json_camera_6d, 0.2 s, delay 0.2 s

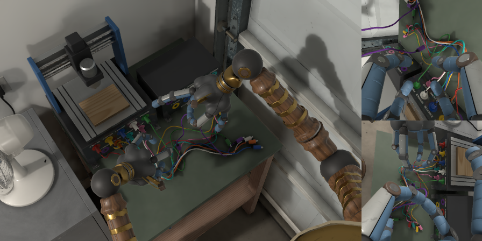R 25 -13 1354, -54 48 69, 1 -82 58, 0, tips 0 -4 162, 115 0 177, 0 13 161, -116 0 177. L -80 110 1458, 46 -23 86, 33 94 7, 62, tips 0 41 179, 40 0 179, 0 -40 179, -40 0 179. Base. Camera 2301, -3 -50 -87
{"right": {"position": [0.025, -0.013, 1.354], "rotation": [-0.842, -0.319, -0.436, 0.012, -0.818, 0.575], "gripper": 0.000, "thumb": [0.000, -0.004, 0.162], "index": [0.115, 0.000, 0.177], "middle": [0.000, 0.013, 0.161], "ring": [-0.116, 0.000, 0.177]}, "left": {"position": [-0.080, 0.110, 1.458], "rotation": [0.826, -0.252, -0.504, 0.332, 0.940, 0.073], "gripper": 0.062, "thumb": [0.000, 0.041, 0.179], "index": [0.040, 0.000, 0.179], "middle": [0.000, -0.040, 0.179], "ring": [-0.040, 0.000, 0.179]}, "base": [0.000, 0.000, 0.000]}

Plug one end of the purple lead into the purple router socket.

{"right": {"position": [0.025, -0.013, 1.354], "rotation": [-0.842, -0.319, -0.436, 0.012, -0.818, 0.575], "gripper": 0.000, "thumb": [0.000, 0.002, 0.156], "index": [0.116, 0.000, 0.177], "middle": [0.000, 0.003, 0.154], "ring": [-0.116, 0.000, 0.177]}, "left": {"position": [-0.080, 0.110, 1.458], "rotation": [0.826, -0.252, -0.504, 0.332, 0.940, 0.074], "gripper": 0.062, "thumb": [0.000, 0.040, 0.179], "index": [0.041, 0.000, 0.179], "middle": [0.000, -0.041, 0.179], "ring": [-0.040, 0.000, 0.179]}, "base": [0.000, 0.000, 0.000]}
